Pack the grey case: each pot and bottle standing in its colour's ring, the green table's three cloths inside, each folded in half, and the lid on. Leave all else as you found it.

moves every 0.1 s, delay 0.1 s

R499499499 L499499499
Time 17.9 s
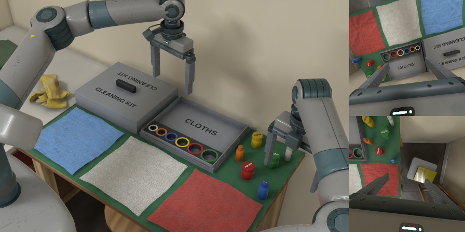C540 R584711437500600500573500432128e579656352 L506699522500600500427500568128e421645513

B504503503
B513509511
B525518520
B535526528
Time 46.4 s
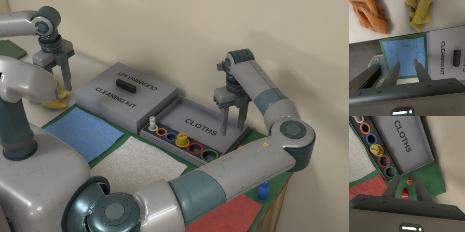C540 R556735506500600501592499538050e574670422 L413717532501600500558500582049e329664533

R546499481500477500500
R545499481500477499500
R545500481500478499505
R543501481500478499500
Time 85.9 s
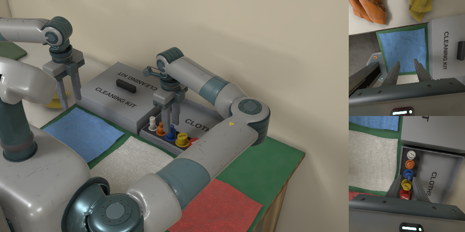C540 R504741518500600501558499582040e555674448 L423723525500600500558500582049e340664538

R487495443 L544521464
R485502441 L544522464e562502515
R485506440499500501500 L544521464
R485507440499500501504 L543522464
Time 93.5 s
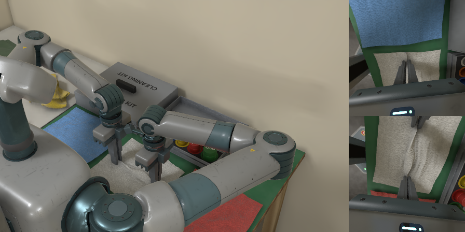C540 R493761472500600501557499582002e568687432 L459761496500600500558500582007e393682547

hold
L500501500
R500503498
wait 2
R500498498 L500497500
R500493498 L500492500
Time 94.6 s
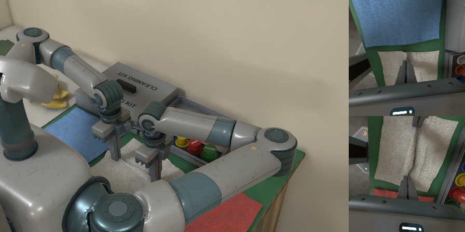C540 R493756472500600501557500582002e568685432 L459756496500600500558500582002e392679547

R500459499 L499460499
R500458499 L499458499
R500458499 L499458499
R500458499 L499458500
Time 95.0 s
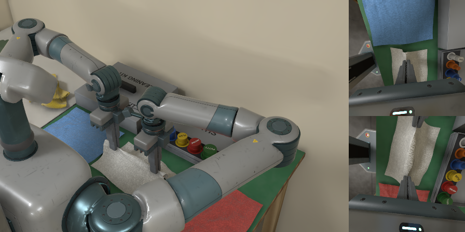C540 R493743472500600501557500582002e568676432 L459743497501600500558500582002e391671547

R501458501 L501458501
R503458503 L503459503e499472496
R506459506500500499500 L506459505501500499500
R509460508502500498500 L508460507502500499500
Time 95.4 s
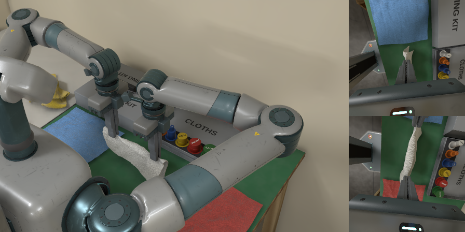C540 R494729472500600501557500582002e568667432 L459729497500600500558500582002e390663547

R512462511 L511461510503500498500
R513463512503501497500 L512463512504500498500
R513467513503501498500 L512467512503500498500
R512472511503500498500 L511471511503500498500
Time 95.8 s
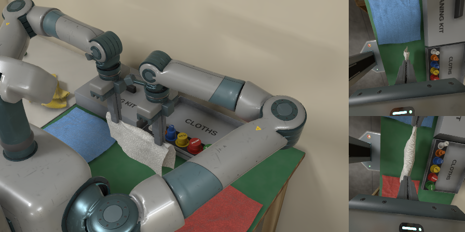C540 R497717476502600503558497582002e568659430 L463717501502600503558496582002e390654545

R510478509502500498500 L509478509
R507484507502500498500 L507483506502500499500
R504490504 L504490504
hold
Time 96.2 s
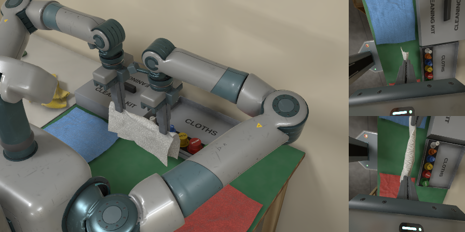C540 R501710479504600505558493581002e568654429 L466710504504600505558494581002e391650544

hold
hold
hold
hold
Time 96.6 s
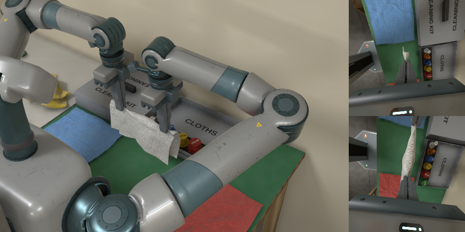C540 R501709480504600506558493581002e567653429 L466709504504600505558493581002e391649544

hold
hold
hold
hold
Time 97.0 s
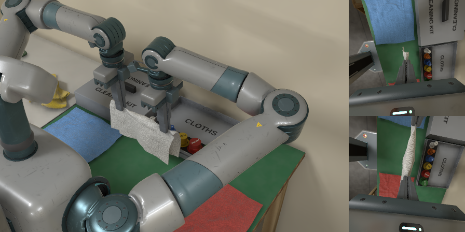C540 R501710480504600506558493581002e567654429 L466709504504600505558493581002e391649544

hold
hold
L499499499
hold
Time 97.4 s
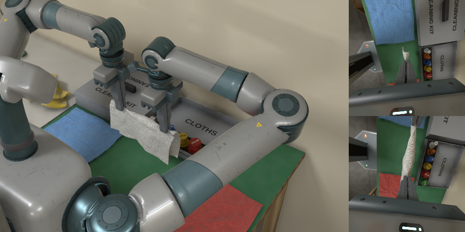C540 R501710480504600506558493581002e567654429 L466709504504600505558493581002e391649544

hold
hold
hold
hold
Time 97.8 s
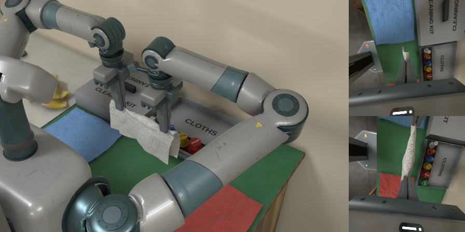C540 R501710480504600506558493581002e567654429 L466709504504600505558493581002e391649544

R500499499
R502499501 L502499501501500499500
R505498504501500499500 L505499504
R510498508502500499500e502499496 L509499508502500499500
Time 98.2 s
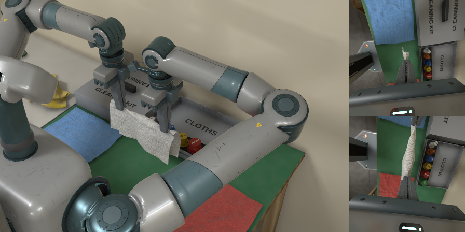C540 R501709480504600506558493581002e567654429 L466709505504600506558493581002e391649544

R513498511503500498500 L513498511503500498500
R518498514503500498500 L517498515504500498500
R521498517504500497500 L521497518504500497500
R526497522505500497500 L525497522505500497500e511499499
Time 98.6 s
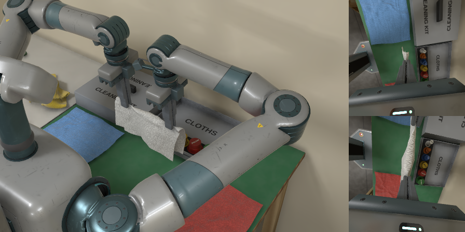C540 R506709484506599508557490581002e568653428 L471709509506599508557490581002e392649544

R529497525505500496500 L529497524505500496500e511499499
R531496527506500496500 L531497527506500496500
R532496527506500495500 L531496528506500496500
R532496528506500496500 L531496528506500496500
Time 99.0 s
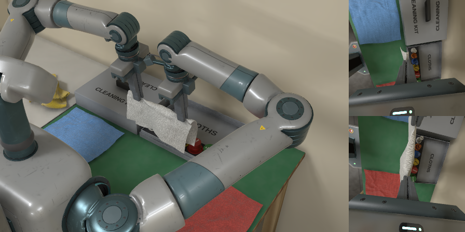C540 R515708492510599514557483580002e569654426 L480708517510599513557483581002e396649543

R532496528506500495500 L531496528506500495500
R531497528506500496500 L531496528507500495500
R531497527506500495500 L531497528507500495500
R531497528506500496500 L531497528507500496500
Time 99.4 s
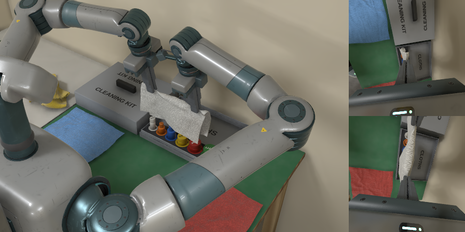C540 R526707502514597520556476579002e570655425 L491707527514597520556476579002e401650543

R531497528506500496500e501502500 L531497529506500496500e515503497
R531498529506500496500 L530498529506500496500e516503497
R530498529506500496500 L529498530505500496500e515503497
R529499530505500496500 L528499530505500496500e516505497
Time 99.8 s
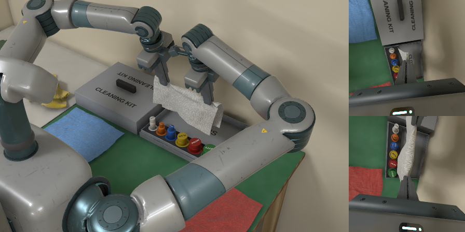C540 R536707512518595525555469578002e571656425 L501707536518595526555469577002e406650542

R528501530504500497500 L528500530504499497500e517507497
R527502531504500497500 L527502531504500497500e518508497
R526502531504500497500 L527503531503500497500e520507496
R526503531 L526504532503500498500
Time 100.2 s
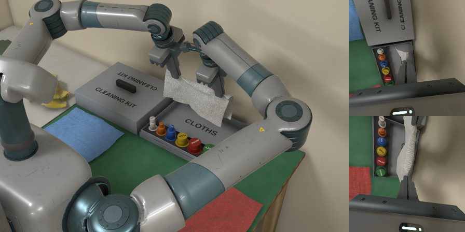C540 R545708522521593529554464576002e570657427 L510707546521593529554464576002e412652541

R525504531503500498500 L525504531503500498500
R525506531503500498500 L524506531504500498500
R524510530504500497500 L524509530504500497500
R522516526 L521516527
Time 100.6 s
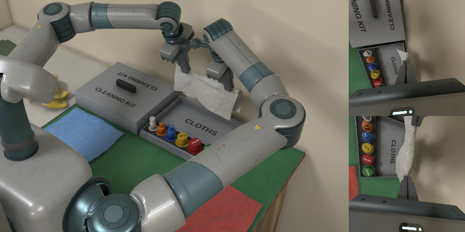C540 R554710532522592532553461575002e568659431 L519709557523592532553461575002e418654539

R518523522 L518523523502500498500
R512527515 L512527515
R508528509501500499500 L507529509
R503526504e499513504 L503526504501500499500
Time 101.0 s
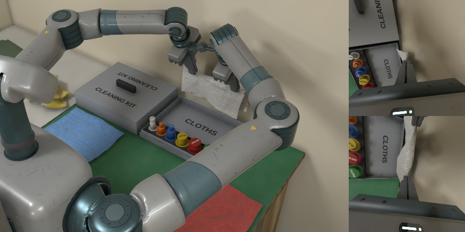C540 R560717540524591534552459575002e566664435 L525717564524591534553458574002e423659538

R501522501e500513502 L501522501
R500517500e499509503 L500517500
R500513499 L499512499
L499508499
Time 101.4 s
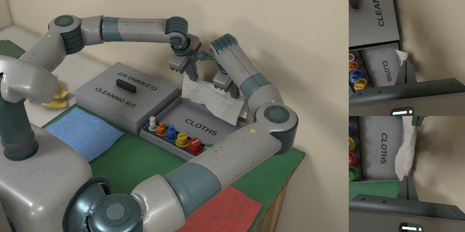C540 R560725541524591534552458574002e566668435 L526724565525591534552458574002e423664539

R499502499
hold
R499499499
hold
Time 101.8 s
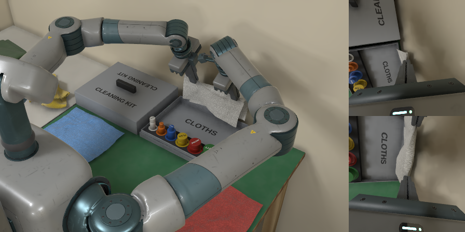C540 R560726541524591534552458574002e566669435 L526726565525591534552458574002e423666539

hold
hold
hold
hold
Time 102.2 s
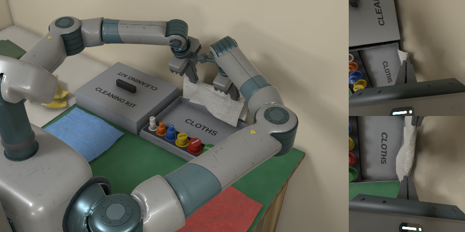C540 R560726541524591534552458574002e566669435 L526726565525591534552458574002e423666539

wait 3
R498500498 L498499498e502498499
R497501496 L497501496
R495503493 L495502494
R494504491 L493505491
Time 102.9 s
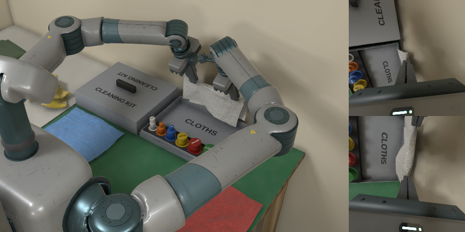C540 R560726540524591534552458574002e566669435 L525726565525591534552458574002e423665539

R492506489 L492507490
R491508488 L491509488
R490511487 L490511487
R490512487 L490512487
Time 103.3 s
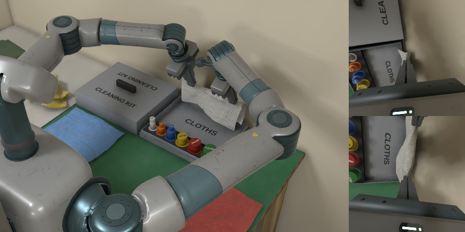C540 R558728537524591535552458574002e568670433 L523728562525591534552457574002e421665540

R491513487 L490513487
R491513488 L491513488
R491514488 L492513488
R492514489 L492514488
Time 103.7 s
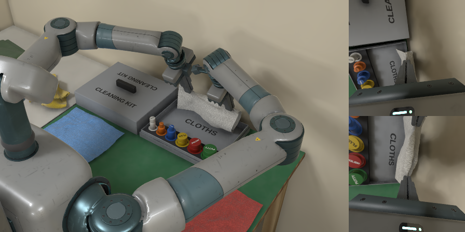C540 R555733533524591535552458574002e569673431 L520733558525590534552457574002e418668541

R492514489 L492514489
R492514489 L492514489
R492514488 L492514489
R492514489 L491514489
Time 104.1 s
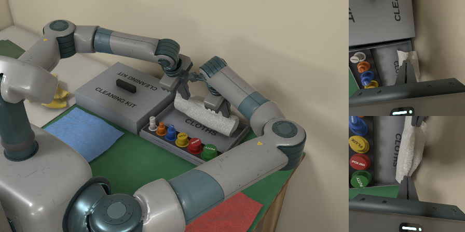C540 R553738530524591534552458574002e571675429 L518737555525591534552458574002e417670542

R492514489 L491514489
R491514489 L491514489
R492514488 L492514488e498507501
R492514488 L492514489e498506501
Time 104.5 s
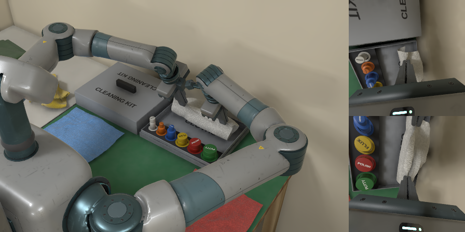C540 R550743527524591535552458574002e572678427 L515742551525591534552458574002e415673543

R492513489 L492514489
R491514488 L492514489
R492514488 L491514488
R492514488 L491513488
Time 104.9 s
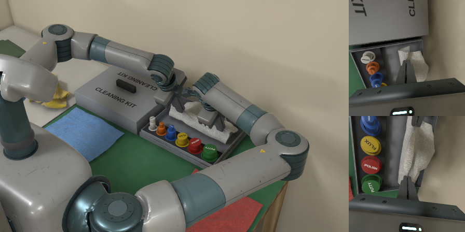C540 R548747523524591535552458574002e573681426 L513747548525591534552458574002e414675543

R492513488 L491513488
R491512488 L491513488
R492511489 L492512489
R493509490 L493510490
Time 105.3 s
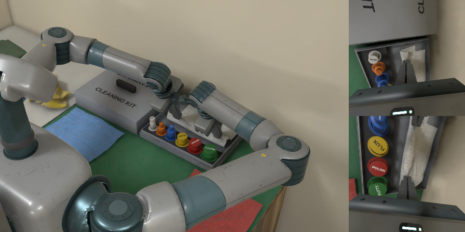C540 R545752519524591535552458574002e573684424 L511752544525591534552458574002e413677544

R494507492 L494507492
R496505494 L496505494
hold
R498501498
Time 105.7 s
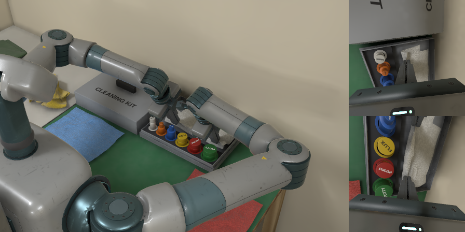C540 R543755517524591535552458574002e574685423 L509755541525591534552458574002e412679544

L499499499
hold
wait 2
R499499498499500501500 L499499498499500501500
R498498498497500502500 L498499497497500503500
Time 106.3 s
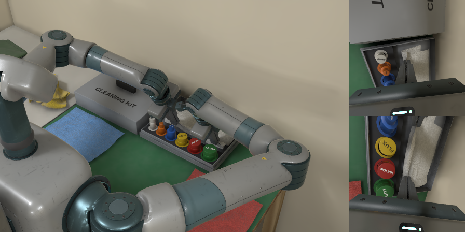C540 R543756516524591534552458574002e574686423 L508756541525591534552458574002e412679544

R497498496494500504500 L497498496494500505500
R496497496492500506500 L496497495492500506500
R496497495490500507500 L496497495490500507500
R496496494490500508500e495494510 L496497494490500507500
